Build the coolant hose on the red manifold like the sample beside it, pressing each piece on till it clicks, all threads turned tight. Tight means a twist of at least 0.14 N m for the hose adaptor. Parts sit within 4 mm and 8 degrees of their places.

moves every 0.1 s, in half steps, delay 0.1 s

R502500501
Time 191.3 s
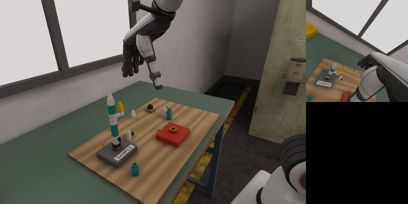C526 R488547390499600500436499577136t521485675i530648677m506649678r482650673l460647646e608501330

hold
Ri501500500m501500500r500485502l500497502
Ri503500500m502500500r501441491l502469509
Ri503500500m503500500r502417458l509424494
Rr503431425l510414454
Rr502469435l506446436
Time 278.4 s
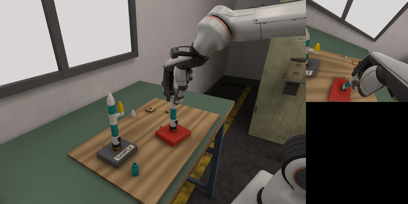C526 R516572404494600506457492590012t522549675i535582678m509582677r486561579l468560572e624507316

R500502500
R500498500
hold
hold
Rt502522493i497488496m499489495
R502500501t500504499i499498499m500498499
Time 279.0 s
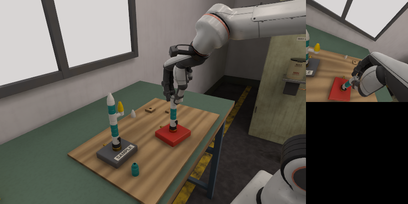C526 R516571404495600505457493590012t522548675i535582678m509582677r486561579l468560572e624507316

Rt500499500i500501500m500501500
Rt500499500i500502500m500502500
Rt500499500i500502500m500502500
Rt500498500i500502500m500503500
Rt500493500i500509499m500509500r500498503l501498503
Rt500491500i499509499m500510500r500499505l500498504
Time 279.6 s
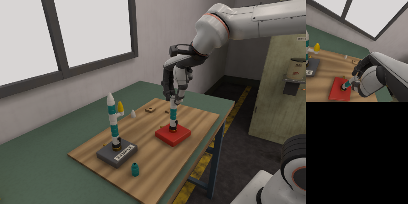C526 R516571404495600505457494590022t522544676i535587678m509587677r486561580l469559573e624507316

Rt500495501i499507500m500506501r500497510l501497508
Rt500499501l501499505
R500488500t500496500i499505500m500505500r500501505l500501504
R500468500t500496500r500500503l501500502
R486456492500504500500r500500503l500500502
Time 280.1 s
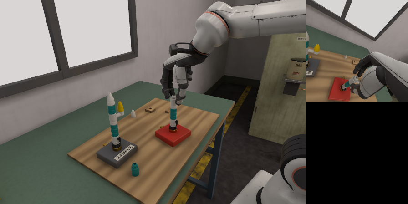C526 R516568404495600505457494590041t522535676i533598678m509597678r486559590l469557581e624507316

R462452480498512499500l501500502
R433478468497520498500r500499502l500500502
R412520457498530496500
R406552444497538498500r500499501l501499501
R414566435497542498500
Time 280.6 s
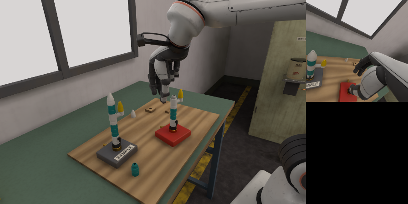C526 R498567393498600504479496598043t521534676i533599678m509599678r486557594l469557584e611501331

R427570425496542499500l501499501
R443570414496542499500
R462566406496540499500
R475564402494534501500
R485556412494524501500
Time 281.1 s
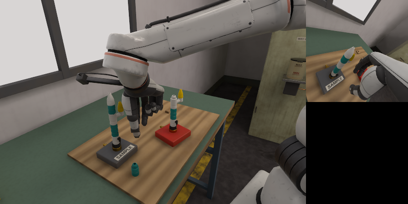C526 R484586369499600502519498598043t521534676i533599678m509599678r486557594l470556584e584500335

R491550427496514499500
R495546445496508499500
R497538468
R501526483
R501512493
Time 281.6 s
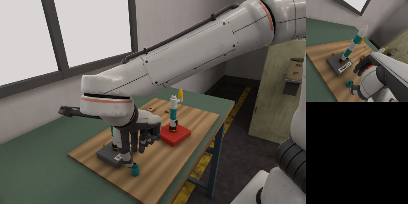C526 R482598356500600501526499596043t521534676i533599678m509599678r486557594l470556584e576502333

hold
hold
hold
hold
R502510497
R504522495
